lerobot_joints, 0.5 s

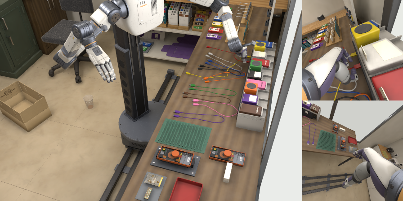R joints -14 59 57 126 75 -102 9, 360 -479 371, 0 0 -100, 100 0 0, 96, tips 15 -12 123, 21 106 124, 4 106 125, -13 107 122, -28 104 102. L joints 54 50 -82 82 39 -99 166, 520 459 48, 26 21 -94, 53 -85 -4, 13, tips 17 -27 107, 17 -67 108, 7 -44 73, -10 -41 62, -22 -40 57. Torso joints 788. Base. Camera 1426 -1067 1237, -59 46 -66, 66 75 -6
{"right_j1.pos": -14.4, "right_j2.pos": 59.1, "right_j3.pos": 56.6, "right_j4.pos": 126.0, "right_j5.pos": 75.3, "right_j6.pos": -101.6, "right_j7.pos": 9.2, "right_grip.pos": 100, "right_thumb_x.pos": 15.0, "right_thumb_y.pos": -12.0, "right_thumb_z.pos": 123.1, "right_index_x.pos": 21.1, "right_index_y.pos": 105.6, "right_index_z.pos": 124.2, "right_middle_x.pos": 4.0, "right_middle_y.pos": 106.3, "right_middle_z.pos": 125.3, "right_ring_x.pos": -12.5, "right_ring_y.pos": 106.7, "right_ring_z.pos": 121.6, "right_little_x.pos": -28.1, "right_little_y.pos": 104.4, "right_little_z.pos": 102.2, "left_j1.pos": 53.8, "left_j2.pos": 50.0, "left_j3.pos": -82.1, "left_j4.pos": 82.0, "left_j5.pos": 38.9, "left_j6.pos": -99.1, "left_j7.pos": 166.5, "left_grip.pos": 13, "left_thumb_x.pos": 16.6, "left_thumb_y.pos": -27.2, "left_thumb_z.pos": 106.7, "left_index_x.pos": 17.2, "left_index_y.pos": -66.5, "left_index_z.pos": 108.1, "left_middle_x.pos": 6.6, "left_middle_y.pos": -43.7, "left_middle_z.pos": 73.4, "left_ring_x.pos": -10.0, "left_ring_y.pos": -41.3, "left_ring_z.pos": 62.0, "left_little_x.pos": -22.1, "left_little_y.pos": -39.8, "left_little_z.pos": 57.4, "t1.pos": 787.8, "forward.pos": 0.0, "left.pos": 0.0, "turn_left.pos": 0.0}

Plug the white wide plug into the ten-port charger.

{"right_j1.pos": -14.5, "right_j2.pos": 58.8, "right_j3.pos": 56.5, "right_j4.pos": 126.0, "right_j5.pos": 75.1, "right_j6.pos": -101.5, "right_j7.pos": 9.1, "right_grip.pos": 100, "right_thumb_x.pos": 14.9, "right_thumb_y.pos": -12.0, "right_thumb_z.pos": 123.1, "right_index_x.pos": 21.1, "right_index_y.pos": 105.6, "right_index_z.pos": 124.3, "right_middle_x.pos": 3.9, "right_middle_y.pos": 106.3, "right_middle_z.pos": 125.3, "right_ring_x.pos": -12.6, "right_ring_y.pos": 106.7, "right_ring_z.pos": 121.6, "right_little_x.pos": -28.1, "right_little_y.pos": 104.3, "right_little_z.pos": 102.2, "left_j1.pos": 53.2, "left_j2.pos": 70.3, "left_j3.pos": -91.1, "left_j4.pos": 112.2, "left_j5.pos": 22.9, "left_j6.pos": -82.6, "left_j7.pos": 151.9, "left_grip.pos": 13, "left_thumb_x.pos": 16.5, "left_thumb_y.pos": -27.3, "left_thumb_z.pos": 106.7, "left_index_x.pos": 17.1, "left_index_y.pos": -66.0, "left_index_z.pos": 108.3, "left_middle_x.pos": 6.6, "left_middle_y.pos": -43.8, "left_middle_z.pos": 73.6, "left_ring_x.pos": -10.0, "left_ring_y.pos": -41.1, "left_ring_z.pos": 65.0, "left_little_x.pos": -20.9, "left_little_y.pos": -39.5, "left_little_z.pos": 59.1, "t1.pos": 789.6, "forward.pos": 0.0, "left.pos": -0.1, "turn_left.pos": 0.0}
